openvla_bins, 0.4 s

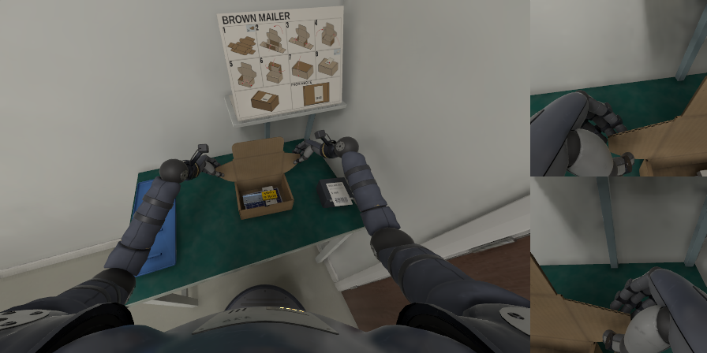R 129 -79 756, -64 52 57, -5 -76 64, 25, tips 15 27 124, 21 66 125, 4 67 125, -12 68 122, -27 70 109. L -181 -21 711, 56 37 74, 39 67 -63, 22, tips 15 -28 124, 21 -65 125, 4 -66 125, -13 -67 122, -27 -70 109. Base. Head 0 52. Camera 1468, 0 -62 -79

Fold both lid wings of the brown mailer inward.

128 128 128 128 128 128 44 128 131 128 128 125 127 128 124 128 128 124 128 128 124 128 128 128 128 128 128 128 45 128 125 128 128 131 128 128 131 128 128 132 128 128 132 128 128 128 128 128 128
